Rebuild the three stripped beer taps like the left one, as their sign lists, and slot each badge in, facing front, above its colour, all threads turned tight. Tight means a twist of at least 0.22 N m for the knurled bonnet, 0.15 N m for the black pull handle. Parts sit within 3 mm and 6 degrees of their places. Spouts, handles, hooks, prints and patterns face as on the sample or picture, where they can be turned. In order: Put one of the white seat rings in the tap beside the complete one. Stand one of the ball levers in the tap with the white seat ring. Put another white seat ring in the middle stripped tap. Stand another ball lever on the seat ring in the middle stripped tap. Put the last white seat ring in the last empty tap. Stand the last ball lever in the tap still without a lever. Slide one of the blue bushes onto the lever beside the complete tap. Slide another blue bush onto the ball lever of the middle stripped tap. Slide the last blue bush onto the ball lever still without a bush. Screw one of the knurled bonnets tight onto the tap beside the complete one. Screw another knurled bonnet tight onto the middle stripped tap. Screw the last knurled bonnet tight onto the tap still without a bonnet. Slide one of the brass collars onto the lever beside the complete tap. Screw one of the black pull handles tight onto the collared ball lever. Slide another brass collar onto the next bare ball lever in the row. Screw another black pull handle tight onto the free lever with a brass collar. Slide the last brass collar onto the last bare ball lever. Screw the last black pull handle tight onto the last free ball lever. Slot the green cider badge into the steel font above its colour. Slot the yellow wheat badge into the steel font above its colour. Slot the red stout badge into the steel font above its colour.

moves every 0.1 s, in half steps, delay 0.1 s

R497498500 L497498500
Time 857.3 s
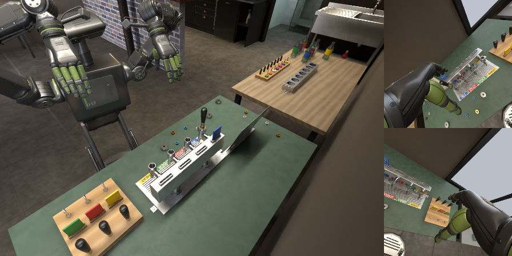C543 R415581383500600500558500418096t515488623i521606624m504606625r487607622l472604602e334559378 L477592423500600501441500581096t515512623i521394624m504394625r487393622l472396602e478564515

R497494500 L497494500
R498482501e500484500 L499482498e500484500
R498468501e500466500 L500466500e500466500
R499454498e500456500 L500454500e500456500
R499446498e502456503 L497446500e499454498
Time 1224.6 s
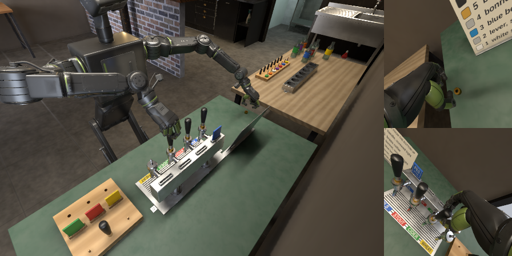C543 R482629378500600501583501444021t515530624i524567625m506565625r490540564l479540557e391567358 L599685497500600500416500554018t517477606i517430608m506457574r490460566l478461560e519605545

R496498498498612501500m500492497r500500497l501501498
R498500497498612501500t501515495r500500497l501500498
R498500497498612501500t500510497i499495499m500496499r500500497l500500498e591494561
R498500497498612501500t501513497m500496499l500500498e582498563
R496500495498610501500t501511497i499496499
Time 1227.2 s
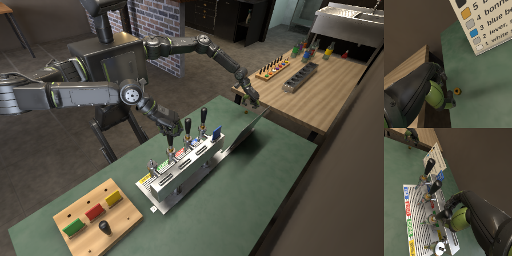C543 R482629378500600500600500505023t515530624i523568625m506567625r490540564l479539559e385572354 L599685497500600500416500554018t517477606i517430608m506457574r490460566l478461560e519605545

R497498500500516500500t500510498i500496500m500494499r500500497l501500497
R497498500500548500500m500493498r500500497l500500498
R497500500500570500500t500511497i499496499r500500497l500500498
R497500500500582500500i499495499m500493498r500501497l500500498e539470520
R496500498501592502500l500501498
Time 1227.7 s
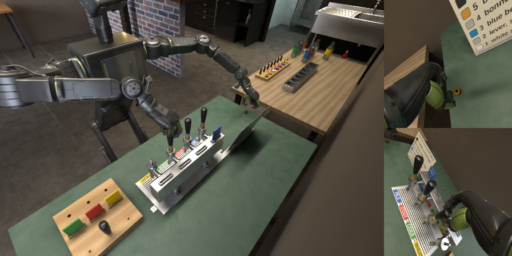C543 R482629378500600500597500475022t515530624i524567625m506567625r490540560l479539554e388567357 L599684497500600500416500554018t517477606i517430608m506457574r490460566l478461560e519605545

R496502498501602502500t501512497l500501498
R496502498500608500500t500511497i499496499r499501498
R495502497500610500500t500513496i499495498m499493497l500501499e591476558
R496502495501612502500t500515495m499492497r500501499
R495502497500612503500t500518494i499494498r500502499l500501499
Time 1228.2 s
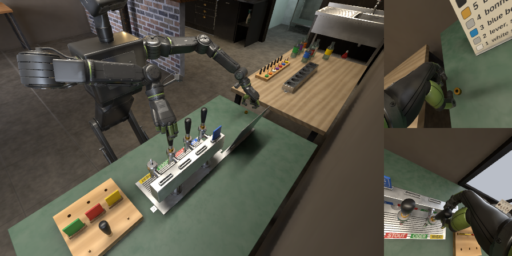C543 R483629378501600500537500407021t516530624i524566625m506566625r490541557l478541552e407560367 L599685497500600500416500554018t517477606i517430608m506457574r490460566l478461560e519604545

R495502497501612502500i499495499
R493502495501612502500t500510498i500498500m500496499r500501500
R493502495501612502500t500501500i501500500m500499500r500499500l500500501
R493502498501570502500t501498500i500502500m500502500
R493502498500482500500t501497500i500505500m500505500r500499500
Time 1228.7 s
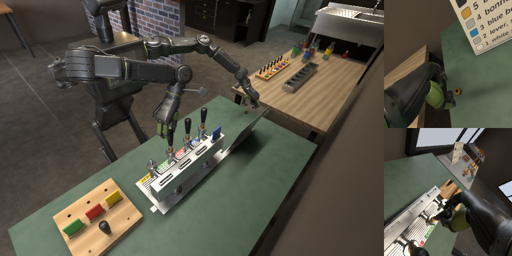C543 R483629378500600499433500426023t515527625i524565624m506565625r490542556l478542551e428565380 L599685497500600500416500554018t517477606i517430608m506457574r490460566l478461560e519604545

R493502498502416499500t501497500m500505500e460470478
R493498501502392499500i500501500
R494498502500388500500t499500499
R497498502500388500500
R498498501500390500500t500499500i500501500m500501500r500499502l501499502
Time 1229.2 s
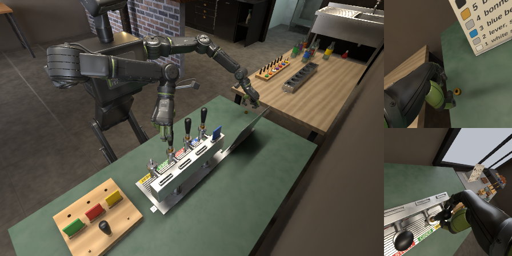C543 R482630378500600500496500400032t516523625i524569625m506570625r490542556l478542552e415560373 L599684497500600500416500554018t517477606i517430608m506457574r490460566l478461560e519604545

R498496501502390499500t500499500r500499506l501498503
R497496502502392499500t499504500i500498501m500496500r500499509l501498507e415524450
R496498501500394500500
R497498500500400500500t500505500i500497500m500496500e437528468
R497496500502412499500t500504500i500501499m500496500
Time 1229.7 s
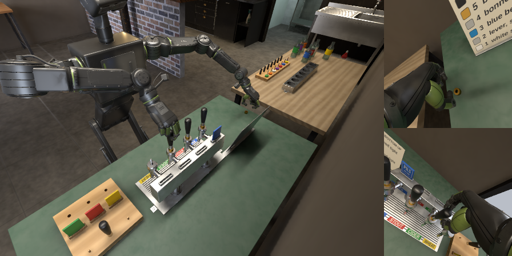C543 R482630378499600499584500446028t515526624i524569626m506568625r490540565l479539558e393564359 L599685497500600500416500554018t517477606i517430608m506457574r490460566l478461560e519605545

R498496501503420498500t500503500m500501500l500500501
R498496501503452498500t500503500e486522488
R497498500502514499500t500503501i500501501
R497498502500558500500t500503499i500499500m500497499e521476514
R497500502500580500500t501507498i499497500m500494499r500500497l500500497e539494510
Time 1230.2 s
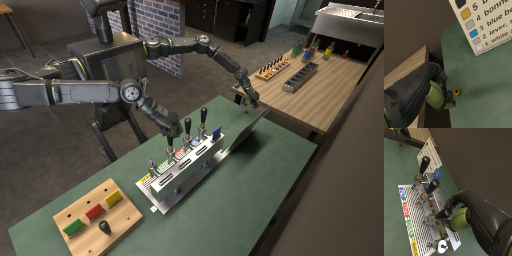C543 R482630378500600500599500484024t515530625i524571625m506568625r490540566l479539560e387567357 L599684497500600500416500554018t517477606i517430608m506457574r490460566l478461560e519605545

R497500500500596500500t502509497i499496499m500493498l501500497
R499500498500606500500t502511497i499495499m500492498r500500497
R499500498498610501500t501513496i500495499r500500497l501501498
R498500497498612501500t501515495i500495499m500493498l501500498
R496500495498614501500r500500497l500500498
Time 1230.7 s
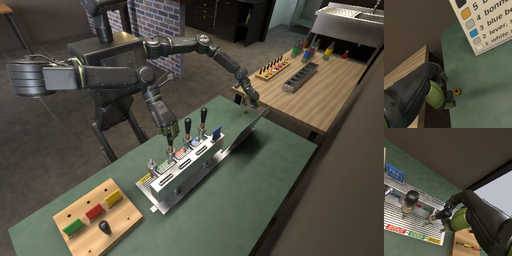C543 R482630378500600501555500417021t515531624i523568625m506566625r490540562l479540556e402563363 L599685497500600500416500554018t517477606i517430608m506457574r490460566l478461560e519604545

R496500495501612502500r500500497l500500498e587494562
R496500495501612502500l500500498
R495500494498614501500t501509498i500498500m500497499r500500499l500500499
R495500494500612503500t500501500i500501500m500499500r500500501l500500501e565528548
R493500495500570503500t501499500i500503500m500502500e539506540
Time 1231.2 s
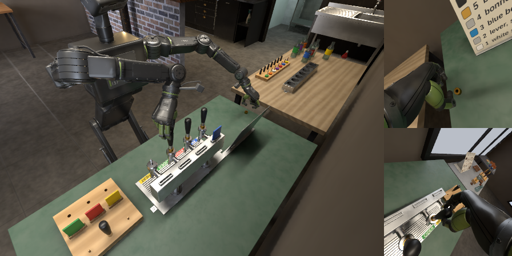C543 R483630379501600500456501410022t514529624i524567625m506565625r491540558l479540553e423564377 L599685497500600500416500554018t517477606i517430608m506457574r490460566l478461560e519604545

R492500496498484501500t501498500i500505500m500505500e496478511
R493498498500418500500t501498499i500503500m500505500r500500501
R492498499500392500500i500500501
R494498499500388500500i500499500e433490451
R497496500500390500500t500501500
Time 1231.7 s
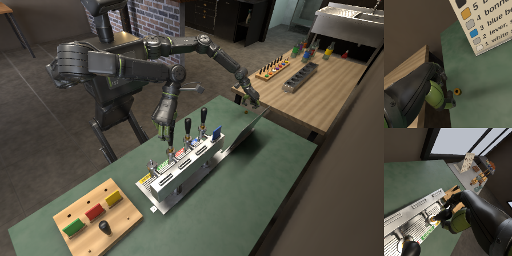C543 R482630378500600500475500403031t515524624i524571625m506570625r491540560l479540555e419559377 L599685497500600500416500554018t517477606i517430608m506457574r490460566l478461560e519604545

R498496501500390500500
R497496502502390499500t500499500m500501500r500500501l500500501
R496498501502390499500t500503500i500497500m500496500r499500506l500499505e415524447
R496498501500392497500
R497498500500400497500i500497500m500496500e437528468
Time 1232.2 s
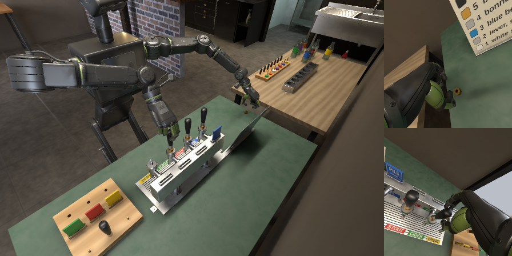C543 R482630378499600500579500438028t515526624i524569625m506569625r490540564l478539558e393564359 L599684497500600500416500554018t517477606i517430608m506457574r490460566l478461560e519604545

R497498500502412499500t500503500i500501500
R498496501500420500500m500501500
R497498500500452497500t500503500
R497498500502514499500
R496500501500560500500t500503499i499498500m500497499r500500499
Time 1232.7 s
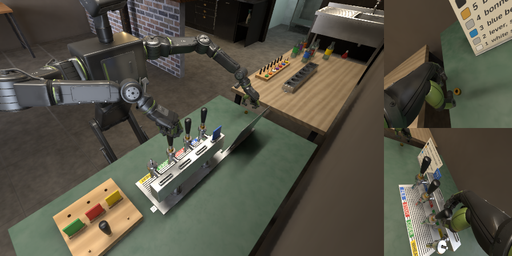C543 R482630378500600500600500498025t515529624i524570625m506568625r490540566l478539560e386570355 L599685497500600500416500554018t517477606i517430608m506457574r490460566l478461560e519605545

R496500501498582501500t501507498i499496499m500494498r500500497l501501498e540484515
R497500500500596500500t502512497i499493499m500492498
R499500498500604500500t502514496i499492498m500491497r500500497l501501497
R498498497500608500500i499494499r500500497
R498500497498612501500t502515496i499494499r500500497l501500498
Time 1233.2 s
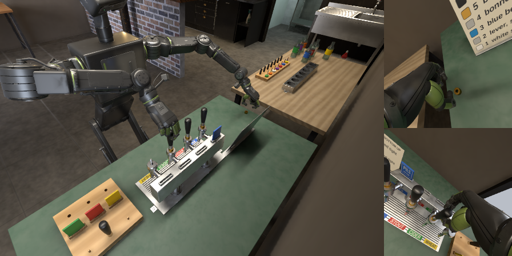C543 R482630378500600501571500429021t515531624i523568625m506566625r490540563l479540557e397564361 L599685497500600500416500554018t517477606i517430608m506457574r490460566l478461560e519604545

R496500495500614503500r500500497l500500498
R496500495500612503500t501516495l500500498e585492563
R496500495498612501500r500501497l500500498
R493500495498612501500t501509497i500497499m500497499r500500499l500500499
R493500495501612502500t501501500i500501500m500499500r500500501l500500501
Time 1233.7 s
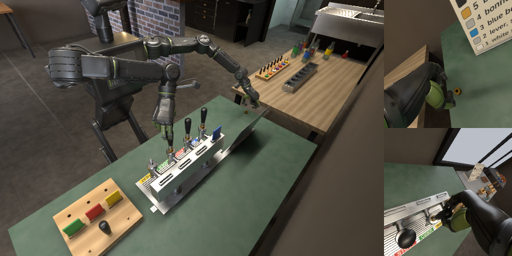C543 R483630379501600500474500403021t514530624i523566625m506565624r490540559l478540554e420562375 L599685497500600500416500554018t517477606i517430608m506457574r490460566l478461560e519605545

R493500495501590502500t501499500i500503500m500502500
R493500498501546502500t501498500i500505500m500505500
R493500498500514500500t501498500m500505500
R494498499500502500500i500501500
hold
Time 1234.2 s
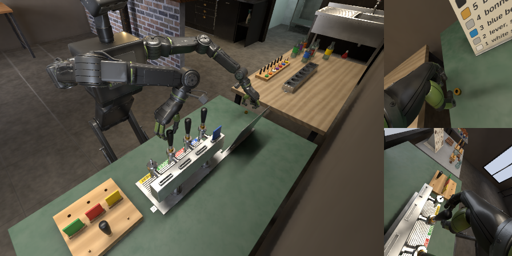C543 R482630378500600500423500437031t513524624i523570625m506569625r490540560l478540555e429568381 L599685497500600500416500554018t517477606i517430608m506457574r490460566l478461560e519604545

R497500500500478500500t502501499
R497500500500436500500e476476489
R497498500500402500500
R494496499500392500500t501501500
R493496501500390500500
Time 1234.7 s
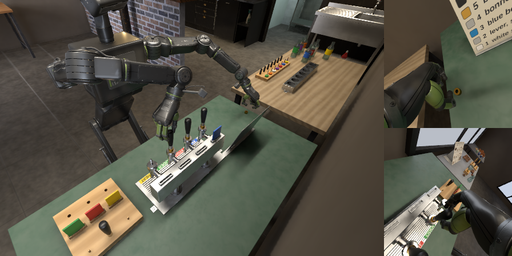C543 R482630378500600500456500410031t516524624i523570625m506570625r490540560l478540555e423563377 L599685497500600500416500554018t517477606i517430608m506457574r490460566l478461560e519604545

R496496501502390499500t500501500
R497498500502390499500t499500500e419498449
R497498500499390498500t499498500i500501500m500501500r500500502l501500502
R497498502499392498500t499503501i500497501m500496501r500500506l501499505
R496498501502394499500t500503501
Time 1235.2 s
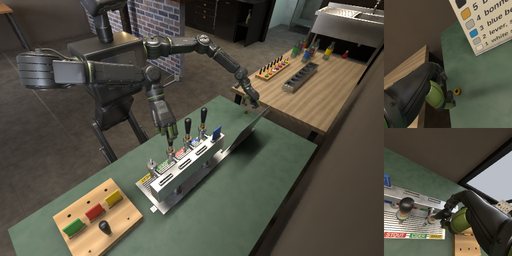C543 R482630378500600500556500417031t515524624i523570625m506571625r490540561l478540555e402561364 L599684497500600500416500554018t517477606i517430608m506457574r490460566l478461560e519604545

R497498500502400499500t500504500i500496500m500496500e434528468
R497498500502410499500t500505500i500500499m500494500
R498496501502420499500t500505500m500499500
R498496501502452499500
R497498502502514499500t500501500i500499500m500497499
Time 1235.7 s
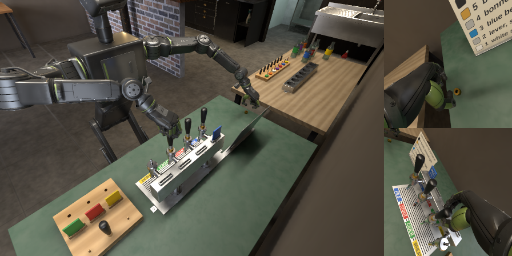C543 R482630378500600499600500492023t515530625i524570625m506566626r490540566l479539560e386570355 L599685497500600500416500554018t517477606i517430608m506457574r490460566l478461560e519605545

R497498502501560502500t501507498i500495500m500493498r500500499l500500499e524452524
R497500502501580502500t502514495i499492498m500490496r500500497l500500497
R496500501500592500500t502516495i499492498m500489496l501500497e555450538
R497500500500598500500r500500497
R497500500500606500500r500500497l501501497
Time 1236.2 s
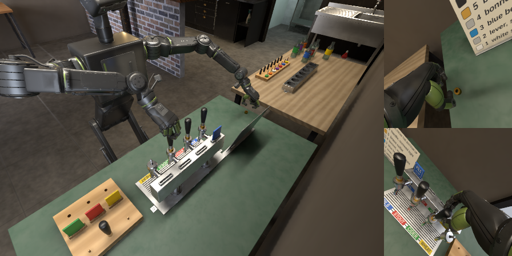C543 R482630378500600500580500440021t515531624i524568625m506566626r490540563l479539557e396559363 L599684497500600500416500554018t517477606i517430608m506457574r490460566l478461560e519604545

R496500498500612500500e591476561
R498500497498614501500r500500497l500500498
R498500497500614503500t502516495r500501497l500500498
R496500495501612502500
R495500494500612500500t501511497i499496499m499494498r500500499
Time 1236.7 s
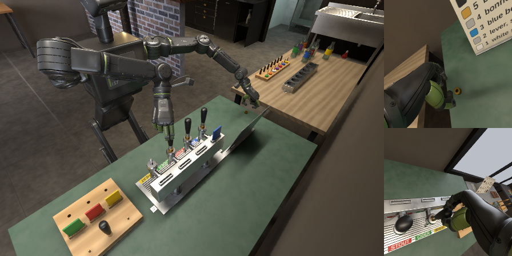C543 R482630379500600500499500400021t515530624i524567625m507565625r490540559l479540554e415557375 L599685497500600500416500554018t517477606i517430608m506457574r490460566l478461560e519605545

R495500494498614501500t500503500i500499500m500499500r500499501l500500501
R495500497498584501500t500499500i500503500m500503500
R495500497500500500500t501498499i500505500m501505500r500500501
R492500496500426500500t502495499i500507500m500508500r500500501l501500501
R492498499500396500500t502495500i500503501m500506500r500500502l500500502e447482458
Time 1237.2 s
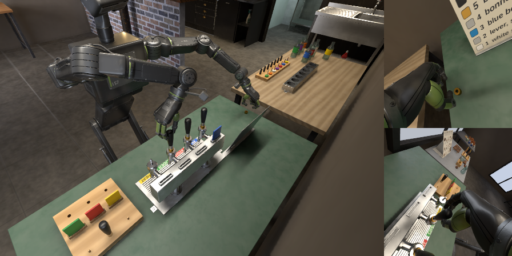C543 R483630378500600500437500422026t514526625i524569625m507566625r491540559l478540554e426562381 L599685497500600500416500554018t517477606i517430608m506457574r490460566l478461560e519605545

R496498501500390500500t500496500
R498498501500388500500t500498500r500500502l500500502
R498498501500390500500t499500500r500500502
R498498501499390498500t500501500r500500502l500500502
R496496501500392497500t500505500i500494500m500495500r499501504l500499503
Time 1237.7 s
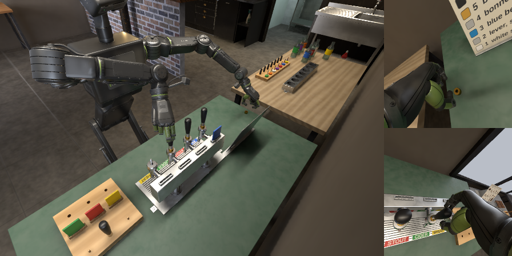C543 R482630378499600500534500406036t515521624i524572626m507572625r491540562l478540556e408559368 L599685497500600500416500554018t517477606i517430608m506457574r490460566l478461560e519604545

R494496499502394499500t500505500e417530453
R496498498500396500500t500505500i500494500m500495500e431524467
R497498500500408500500t500504500i500499499m500495500
R498496501502420499500t500504500m500499500
R498498501502442499500t500504500
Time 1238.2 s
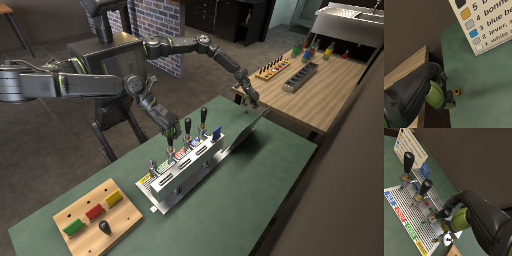C543 R482630378500600499597500475026t515527624i524569626m506567626r490541566l478539559e388566357 L599685497500600500416500554018t517477606i517430608m506457574r490460566l478461560e519605545

R496498501502500499500t500504500m500500499e501494502
R494500502503554500500t500501500m500498499e518474514
R497500502501578502500t500506498i499496499m500494498r500500499l501501499e534488511
R497500500501592502500t501512496i499493499m499490497r500500497l501501497
R496500498500604500500t502515495i499491498m499489496
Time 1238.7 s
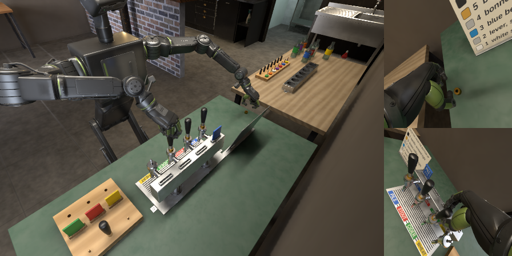C543 R482630378500600500594500465023t515531624i524569625m507568626r490541566l478539559e389567357 L599685497500600500416500554018t517477606i517430608m506457574r490460566l478461560e519604545

R496500498500610500500i499492498r500500497l501500497
R498500497500612500500t500512497i499494499m500492498r500500497
R496500495500612500500t499510497i499496499m500494498l501500498
R495500497500612500500t499507498i500497499m500496499l500500499
R495500497500610503500t500503500i500500499m500500499r500500501l500500501
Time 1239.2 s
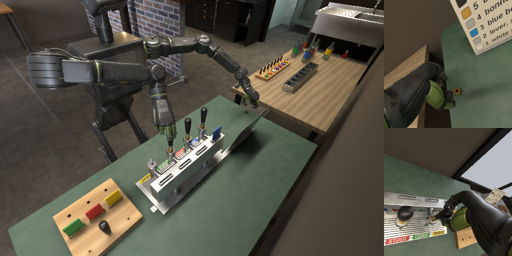C543 R482630379501600500520500402021t516530624i524567625m506565625r490540561l479539555e411562368 L599685497500600500416500554018t517477606i517430608m506457574r490460566l478461560e519604545

R495500497500582503500t501500500i500502500m500502500
R495500497500500500500t501499499i500505500m500505500
R495500497502426499500t502498499i500506500m500506500
R493498498502394499500i500502500e430486456
R494498499500386500500
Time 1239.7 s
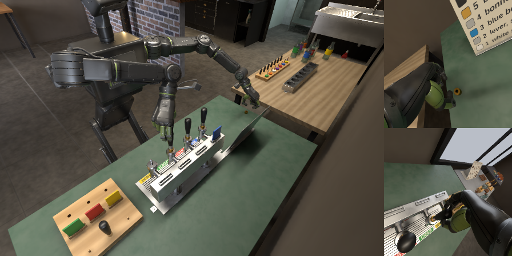C543 R482630378500600500490500400030t517526624i524571625m506570625r490540562l479539556e417563372 L599685497500600500416500554018t517477606i517430608m506457574r490460566l478461560e519604545

R497496502499386498500
R498496504500388497500t498503501i500497501m500496501r500500504l500500504
R498498501502388499500
R497496500502394499500t499504500i500496500m500496500e428524467
R497496500500406497500t500505500i500501500m500494500
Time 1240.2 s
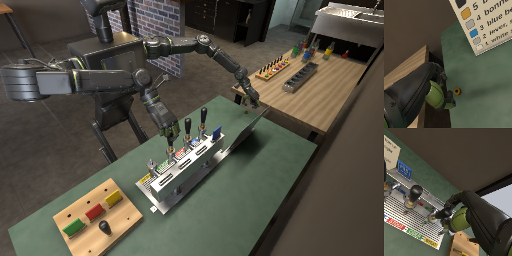C543 R482630378499600500581501442027t515527625i524570626m506569626r490540565l478539559e394567358 L599685497500600500416500554018t517477606i517430608m506457574r490460566l478461560e519604545

R498494501499416496500t500505500m500499500
R497494502500430497500
R497496502502462496500t500504498i499495499m500496498r500500499l500500499
R498496504500488497500t501509496i499492498m500492497r500500497l500500498
Rt502516494i499490498m500489496l501500497
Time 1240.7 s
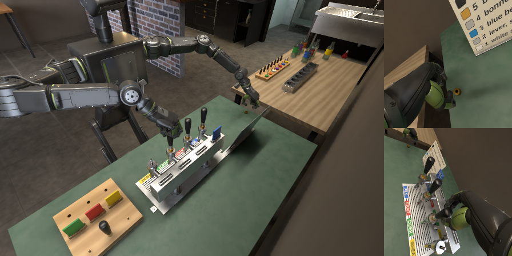C543 R482630378500600500600500505023t515531625i524570625m506567626r490540566l478539560e385574354 L599685497500600500416500554018t517477606i517430608m506457574r490460566l478461560e519604545

R497496502r500500497
R497496502502510499500r500500497l501501498
R495496504500538500500r500500497l501500498e510470513
R495496504500564500500i499493498r500500497l500500498
R495498504500580500500e533468520
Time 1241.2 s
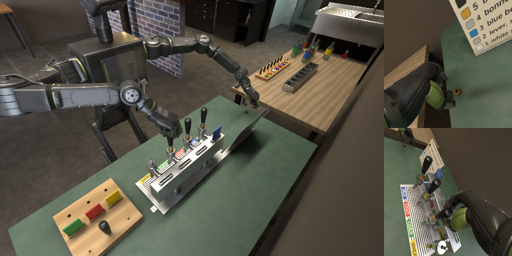C543 R482630378500600500600500494020t514532624i524568625m506566625r490540561l479540556e386571355 L599685497500600500416500554018t517477606i517430608m506457574r490460566l478461560e519604545

R496498501500592500500r500501497l500500498
R497498500500600500500
R497498500500606500500r500501498l500501498
R496498498498612501500
R498498497498614501500r500501498l500501498e595482560
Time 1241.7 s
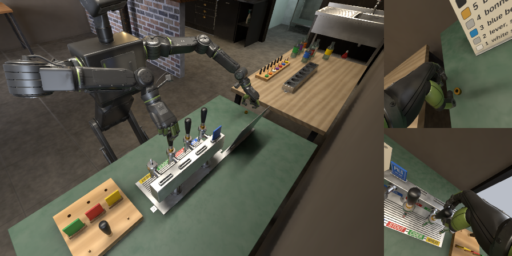C543 R482630378500600501561501420020t515532624i524568625m506565625r490541558l478540553e400563362 L599685497500600500416500554018t517477606i517430608m506457574r490460566l478461560e519605545

R498498497498612501500t501511497i499496499m500495498
R496498495498610501500t501512497i499496499m500495498r499501499l500501499
R495498494500610500500t501510498m500496499r500501500
R495500494500610500500t500503499i500499500m500499500r500500501
R493500495498590501500t500500499i500502500m500502500l500499501e549516543
